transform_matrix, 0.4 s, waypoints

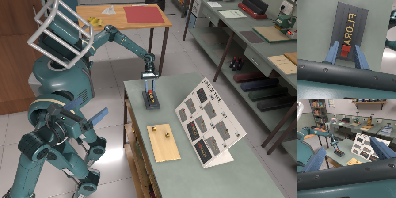R 232 -291 525, 54 84 -7, 83 -52 22, 110. L 453 318 65, 12 -42 -90, -97 -26 -1, 37. Base. Camera 388 -794 1083, 4 71 -71, 100 4 9
right matrix: -0.147 0.829 0.540 0.232 0.176 -0.515 0.839 -0.291 0.973 0.218 -0.070 0.525; gripper: 0.110
left matrix: 0.227 -0.967 0.120 0.453 -0.870 -0.256 -0.421 0.318 0.438 -0.009 -0.899 0.065; gripper: 0.037
base: 0.000 0.000 0.000

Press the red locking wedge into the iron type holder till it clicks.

left matrix: 0.226 -0.967 0.121 0.453 -0.871 -0.256 -0.419 0.318 0.436 -0.011 -0.900 0.133; gripper: 0.045
